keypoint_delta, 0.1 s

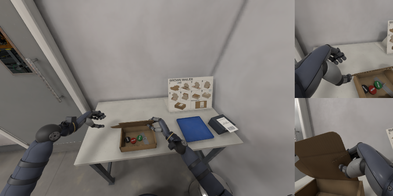R 9 528 379, -89 33 33, 5 -63 77, 2, tips 16 40 123, 22 58 125, 3 56 125, -13 55 121, -27 55 108. L -256 460 350, 63 74 24, 19 15 -97, 45, tips 15 -17 125, 21 -77 125, 4 -77 126, -12 -77 122, -28 -79 109. Base. Camera 1456, 0 64 77, 100 0 0

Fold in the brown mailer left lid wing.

R496485528500509488500519485t501521491i499488496m502490494r501493498l500500500 L486520524524478493518485502t500500500i500500500m500500500r500500500l500500500 B500500500
